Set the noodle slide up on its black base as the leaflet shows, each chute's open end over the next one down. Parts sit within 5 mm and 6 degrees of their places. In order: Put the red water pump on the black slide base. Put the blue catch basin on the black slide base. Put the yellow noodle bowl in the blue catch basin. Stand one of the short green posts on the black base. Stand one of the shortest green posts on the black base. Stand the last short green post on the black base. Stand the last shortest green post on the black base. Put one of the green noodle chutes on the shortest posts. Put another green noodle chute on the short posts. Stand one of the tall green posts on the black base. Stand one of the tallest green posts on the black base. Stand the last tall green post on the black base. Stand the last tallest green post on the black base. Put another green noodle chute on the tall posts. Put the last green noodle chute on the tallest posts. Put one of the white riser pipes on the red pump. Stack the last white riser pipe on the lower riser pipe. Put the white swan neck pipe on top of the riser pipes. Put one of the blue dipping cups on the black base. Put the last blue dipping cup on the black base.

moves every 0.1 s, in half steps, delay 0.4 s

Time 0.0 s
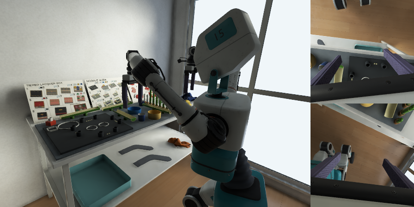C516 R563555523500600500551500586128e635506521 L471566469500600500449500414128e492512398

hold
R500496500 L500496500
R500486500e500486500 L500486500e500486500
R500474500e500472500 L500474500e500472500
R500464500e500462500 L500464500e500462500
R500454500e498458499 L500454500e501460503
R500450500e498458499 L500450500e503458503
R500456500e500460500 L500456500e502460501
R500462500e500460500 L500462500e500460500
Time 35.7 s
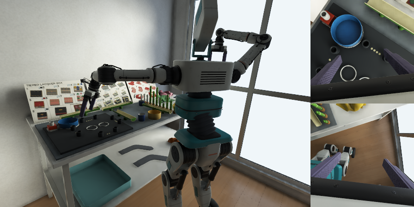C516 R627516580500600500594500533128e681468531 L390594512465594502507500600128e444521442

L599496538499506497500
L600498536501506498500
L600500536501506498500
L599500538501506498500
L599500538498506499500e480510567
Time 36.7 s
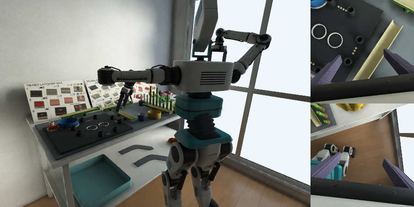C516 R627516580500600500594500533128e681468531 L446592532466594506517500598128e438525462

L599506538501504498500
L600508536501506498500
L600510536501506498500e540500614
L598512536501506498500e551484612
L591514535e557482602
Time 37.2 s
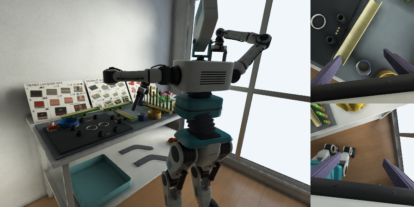C516 R627516580500600500594500533128e681468531 L474593543466594507522500598128e440529493

L570522525500504500500e546494574
L541530516
L521524508
hold
hold
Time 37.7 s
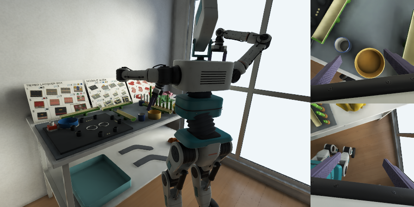C516 R627516580500600500594500533128e681468531 L500596552466594509526500597128e453528521

L498516499
L499532502
L499532502
L500526500
L500514500
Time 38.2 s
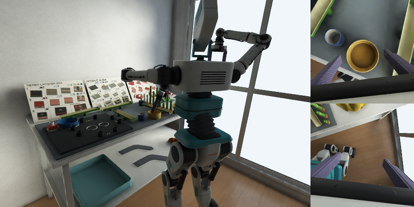C516 R627516580500600500594500533128e681468531 L504601554467594510527500596128e455530524

hold
L500500500
hold
L500500500500500500473
hold
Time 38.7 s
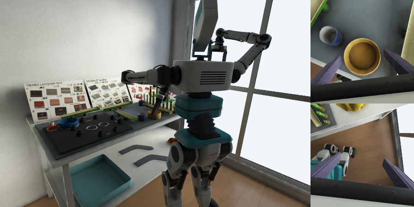C516 R627516580500600500594500533128e681468531 L503607554467594510527500596128e456533523

hold
hold
hold
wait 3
L496476499500500500493
L489450496
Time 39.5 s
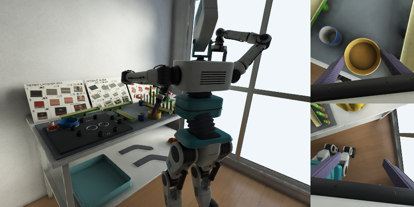C516 R627516580500600500594500533128e681468531 L503607554467594509527500596107e456533523

L470430488
L450422480500498500504e460436453
L428432474498496499500e452432426
L413452469498494499500e453460407
L405478463499494502500e454488392
L399494461499494502500e460498382
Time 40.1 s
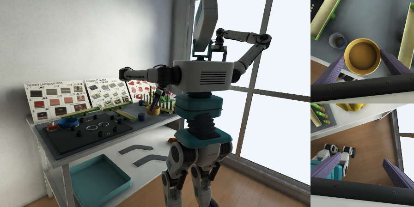C516 R627517580500600500594500533128e681468531 L499595552467594510527500596107e452528520

L397500462499494502500
L399500463499494502500
L397502460499494502500
L397500460502494501500
L399500463502496501500
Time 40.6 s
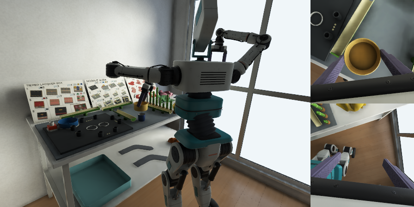C516 R627516580500600500594500533128e681468531 L470587542467594507522500598107e438520486

L399500463499496502500
L397500462499494502500
L397500460499494502500
L399500461499494502500
L399500463501494503500
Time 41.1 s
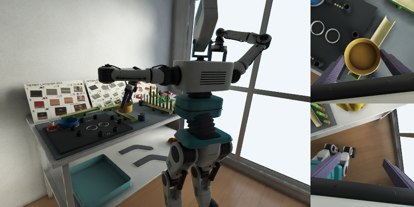C516 R627516580500600500594500533128e681468531 L445587532467594506517500598107e438522461

L397500462501494503500
L397500462
L399500463500496500500
L399500463500494500500
L399500463501494503500
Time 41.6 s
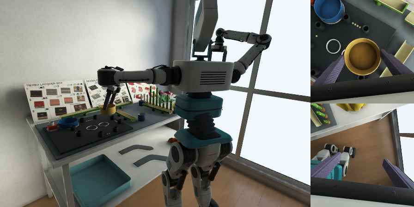C516 R627516580500600500594500533128e681468531 L413587520466594504511500599107e444523443

L399500463501494503500
L400500464499494502500
L400502464499496502500
L402506464499496502500
L409510469499494502500
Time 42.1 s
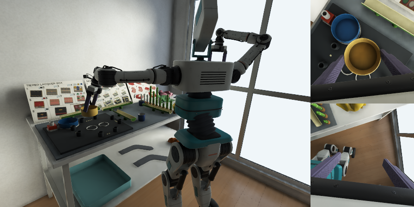C516 R627516580500600500594500533128e681468531 L384588509466594503506499600107e444523442

L435520479
L463526490
L484518498501500503500
L496506500
hold
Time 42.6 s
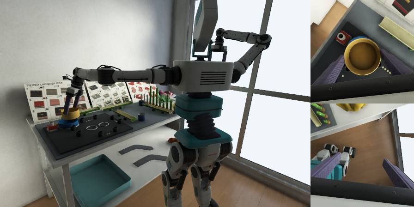C516 R627516580500600500594500533128e681468531 L360591500466594501502500600107e440523451

hold
hold
hold
L501500503
hold
L501500503
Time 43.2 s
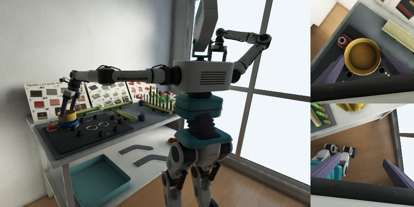C516 R627516580500600500594500533128e681468531 L358593499465594501502499600107e440523452

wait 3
L500502500
L500506500
L500510500
L502510501
L502510501
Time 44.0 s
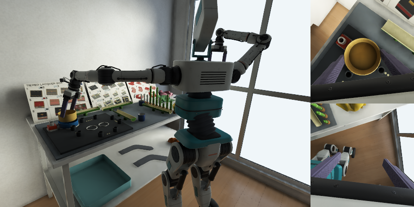C516 R627516580500600500594500533128e681468531 L358593500465594501502499600107e440523453

L500510500
L500510500
L500510500
L500512500
L501512498
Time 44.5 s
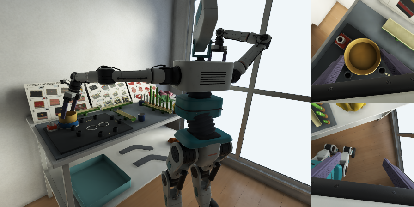C516 R627516580500600500594500533128e681468531 L358596500465594501502499600107e440524453

L500510500
L500510500
L500510500
L500510500
L500510500
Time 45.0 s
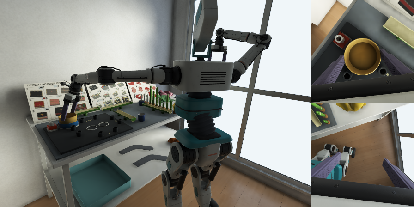C516 R627516580500600500594500533128e681468531 L358599500465594501502499600107e440524453

L500510500
L500510500
L501510498
hold
hold
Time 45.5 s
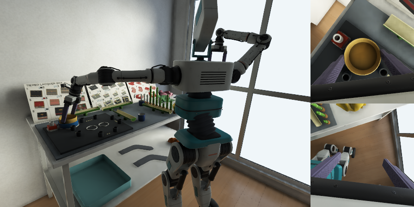C516 R627516580500600500594500533128e681468531 L358602500465594501502499600107e440524454

L498504499500500500515
hold
hold
hold
hold
hold
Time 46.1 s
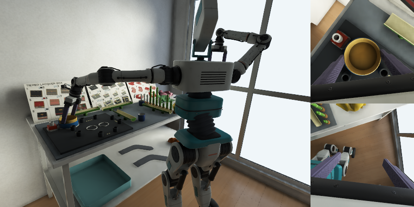C516 R627517580500600500594500533128e681468531 L358603500465594501502500600107e440524454

hold
L500496500
L500480500
L504462501
L518452509499502497500
L539454521500504496500
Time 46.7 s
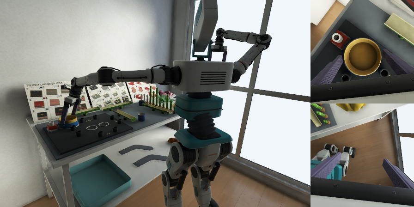C516 R627516580500600500594500533128e681468531 L358604500465594501502500600122e440525454

L564466533500506496500
L587478542498510493500
L597486548499512491500
L598488551499512491500
L599490549499512491500
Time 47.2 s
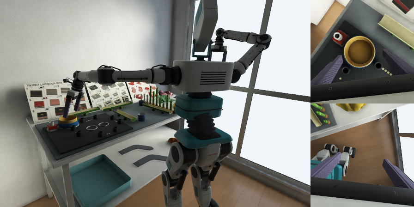C516 R627516580500600500594500533128e681468531 L366593504467594502505500600122e441523449

L599490549500512489500
L599490549498512489500
L598488551498512489500
L598488551497512490500
L599488549497512490500
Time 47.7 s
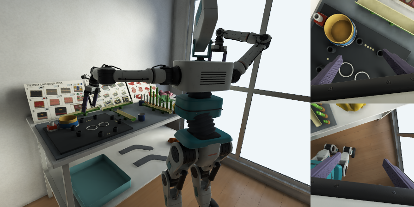C516 R627516580500600500594500533128e681468531 L391589516473596504515500599122e442522446

L599488549497512490500
L599488549499512491500
L599488549499512491500
Re500500500 L597488548497512490500e489496556
L597488548497512490500
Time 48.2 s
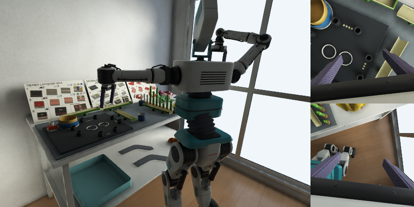C516 R627516580500600500594500533128e681468531 L418585530482598505526500596122e440523451

L597486548497512492500
L597488548497512492500
L597488548497512490500
L597488548497512490500
L597486548497512492500e512490586
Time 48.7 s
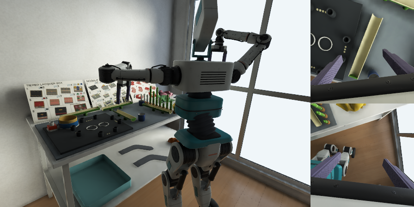C516 R627516580500600500594500533128e681468531 L448581545490599504538500592122e437522470

L597486548497512492500e516486586
L597486548497512492500
L598488546497512492500
L598486546497512492500
L595486548497512492500
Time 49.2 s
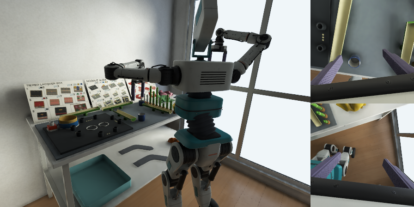C516 R627516580500600500594500533128e681468531 L476578558498600501549500587122e439520493

L595486548497512492500
L598486546497512492500
L598486546497512492500
L595490548497512492500
L595496548497512492500
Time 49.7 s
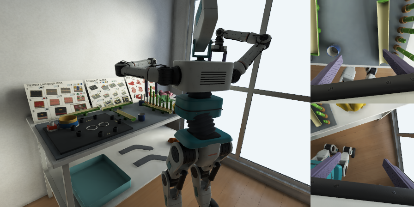C516 R627516580500600500594500533128e681468531 L503574571504600496559501581122e451519518

L592516544496512494500
L585538541496510494500
L570554536498508495500
L554564527500506496500
L531564514501504498500
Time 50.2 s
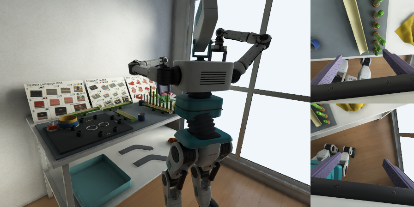C516 R627516580500600500594500533128e681468531 L527572583509599491567500574122e467518535

L512558507501502498500
L503562503
L500566500
L498558499
L498544499
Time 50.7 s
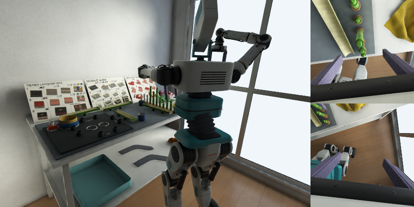C516 R627516580500600500594500533128e681468531 L543589590512598487572500570122e482527545

L500522500
L499506502
hold
L500500500
hold
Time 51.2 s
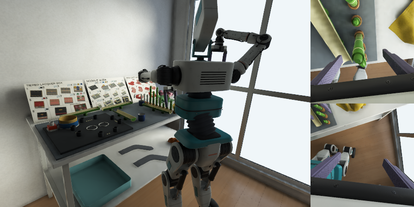C516 R627516580500600500594500533128e681468531 L543602590512598487572500570122e482533544

hold
hold
L499500497
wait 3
L500500500500500500460
L500500500500500500460
L500498500500500500460
hold
L500500500
L500500500500500500460
L500500500500500500460
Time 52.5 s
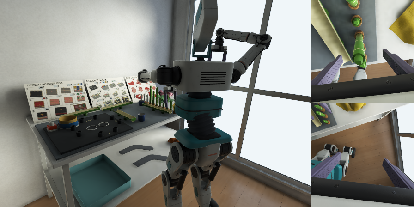C516 R627516580500600500594500533128e681468531 L542602590512598488572500570122e482533544

L500500500500500500460
L500500500500500500460
L500500500500500500478
hold
hold
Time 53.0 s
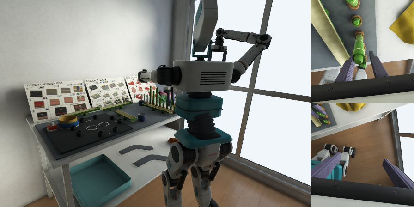C516 R627516580500600500594500533128e681468531 L542602590512598488572500570023e482533544

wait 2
L500478500
L500456500
L494444493
L484446481
L460456459
L441468436
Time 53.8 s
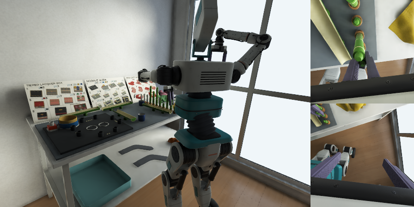C516 R627516580500600500594500533128e681468531 L542597590512598488572500570019e482531544

L431480424
L428488421
L428492421e428494431
L428494421e431490424
L426494420
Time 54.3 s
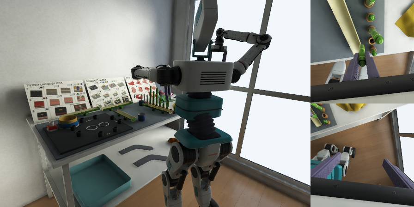C516 R627516580500600500594500533128e681468531 L530587577512599489572499570019e466526535

L426494420
L426494420
L426494420
L428494421
L428496421
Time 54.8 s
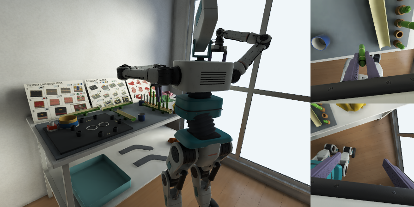C516 R627516580500600500594500533128e681468531 L510584555513599489572499570019e447525512

L425498422
L427498422
L428498421
L428498421
L428500421
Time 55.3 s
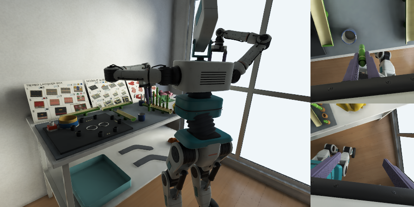C516 R627516580500600500594500533128e681468531 L489583533513599488572499570019e437524480

L427502422
L427502422
L425504422e545496406
L427506422e548498416
L427508422500500500500e549496429
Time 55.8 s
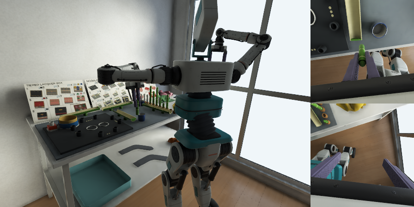C516 R627516580500600500594500533128e681468531 L471583513513598488572499570019e440522453

L429512423e547494439
L435516430e539498455
L453524450
L474528473
L489520489
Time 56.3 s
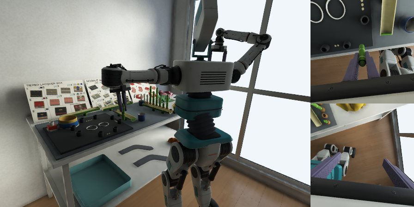C516 R627516580500600500594500533128e681468531 L449585489514598489571498570019e456520424

hold
hold
hold
hold
hold
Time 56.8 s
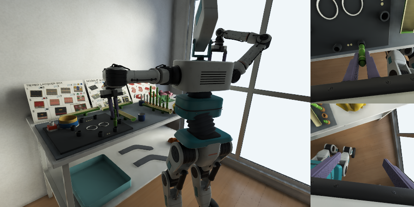C516 R627516580500600500594500533128e681468531 L442590482513598488572499570019e460520419

L502504501
L502508501
L502510501
L500510500
L500510500
L500512500
L500512500
L501512503
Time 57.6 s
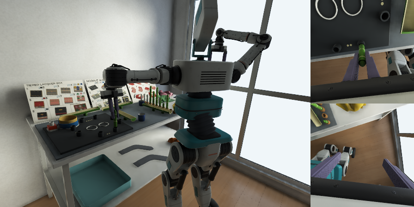C516 R627516580500600500594500533128e681468531 L442591482513598488572499570019e459520420

L501510503
L501510503
L501512503
L501512503
L501510503
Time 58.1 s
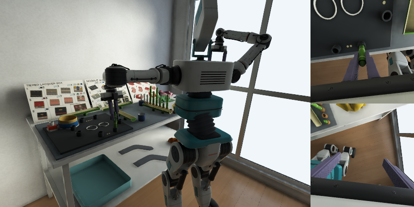C516 R627516580500600500594500533128e681468531 L442595482513598487572500570019e459519420

L501510503
L501512503
L501510503
hold
L500500500500500500500
